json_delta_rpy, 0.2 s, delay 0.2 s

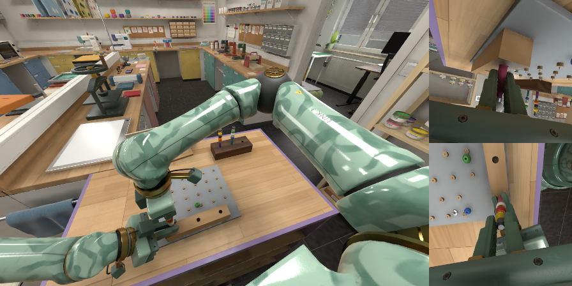R 345 5 165, 0 1 -100, -100 0 0, 13. L 345 8 63, 14 -81 -57, 99 17 0, 10. Base. Head -25 41. Camera 136 -36 552, 69 -32 -65, -43 -90 0

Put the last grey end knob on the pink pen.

{"right": {"position": {"x": -1.0, "y": 1.8, "z": 0.0}, "rotation": {"roll": 0.3, "pitch": 0.3, "yaw": -23.4}, "grip": 0.00}, "left": {"grip": 0.00}}
